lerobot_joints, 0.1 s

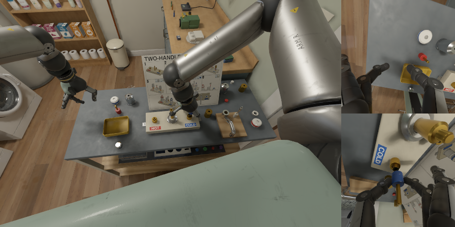R joints 106 23 -129 120 -76 -10 163, 455 -226 96, 16 -34 -93, 93 35 3, 22, tips 0 -21 144, 23 78 145, 0 18 146, -23 78 145. L joints 107 30 -126 78 -65 19 -133, 626 266 141, 1 0 -100, 0 -100 0, 39, tips 0 29 145, 23 -103 129, 0 -28 147, -23 -103 129. Torso joints 758. Base. Head -16 58. Camera 122 -18 670, 51 -15 -85, -27 -96 0
{"right_j1.pos": 106.5, "right_j2.pos": 23.0, "right_j3.pos": -128.5, "right_j4.pos": 119.7, "right_j5.pos": -75.6, "right_j6.pos": -10.5, "right_j7.pos": 162.8, "right_grip.pos": 17, "right_thumb_x.pos": 0.0, "right_thumb_y.pos": -21.5, "right_thumb_z.pos": 144.3, "right_index_x.pos": 23.0, "right_index_y.pos": 77.9, "right_index_z.pos": 145.3, "right_middle_x.pos": 0.0, "right_middle_y.pos": 17.9, "right_middle_z.pos": 146.2, "right_ring_x.pos": -23.0, "right_ring_y.pos": 77.6, "right_ring_z.pos": 145.0, "left_j1.pos": 106.8, "left_j2.pos": 30.4, "left_j3.pos": -125.9, "left_j4.pos": 77.7, "left_j5.pos": -65.5, "left_j6.pos": 19.4, "left_j7.pos": -132.9, "left_grip.pos": 31, "left_thumb_x.pos": 0.0, "left_thumb_y.pos": 28.6, "left_thumb_z.pos": 144.8, "left_index_x.pos": 23.0, "left_index_y.pos": -102.8, "left_index_z.pos": 128.9, "left_middle_x.pos": 0.0, "left_middle_y.pos": -27.6, "left_middle_z.pos": 147.0, "left_ring_x.pos": -23.0, "left_ring_y.pos": -102.8, "left_ring_z.pos": 128.9, "t1.pos": 758.2, "forward.pos": 0.0, "left.pos": 0.0, "turn_left.pos": 0.0, "pan.pos": -16.0, "tilt.pos": 58.0}

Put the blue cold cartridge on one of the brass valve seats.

{"right_j1.pos": 106.5, "right_j2.pos": 23.2, "right_j3.pos": -128.6, "right_j4.pos": 119.7, "right_j5.pos": -75.4, "right_j6.pos": -10.6, "right_j7.pos": 162.6, "right_grip.pos": 5, "right_thumb_x.pos": 0.0, "right_thumb_y.pos": -11.1, "right_thumb_z.pos": 140.7, "right_index_x.pos": 23.0, "right_index_y.pos": 77.6, "right_index_z.pos": 145.5, "right_middle_x.pos": 0.0, "right_middle_y.pos": 3.6, "right_middle_z.pos": 141.1, "right_ring_x.pos": -23.0, "right_ring_y.pos": 77.3, "right_ring_z.pos": 145.2, "left_j1.pos": 106.8, "left_j2.pos": 30.4, "left_j3.pos": -126.0, "left_j4.pos": 77.6, "left_j5.pos": -65.5, "left_j6.pos": 19.4, "left_j7.pos": -132.9, "left_grip.pos": 30, "left_thumb_x.pos": 0.0, "left_thumb_y.pos": 28.3, "left_thumb_z.pos": 145.6, "left_index_x.pos": 23.0, "left_index_y.pos": -102.6, "left_index_z.pos": 129.7, "left_middle_x.pos": 0.0, "left_middle_y.pos": -27.7, "left_middle_z.pos": 147.0, "left_ring_x.pos": -23.0, "left_ring_y.pos": -102.6, "left_ring_z.pos": 129.7, "t1.pos": 758.2, "forward.pos": 0.0, "left.pos": 0.1, "turn_left.pos": 0.0, "pan.pos": -15.8, "tilt.pos": 58.0}
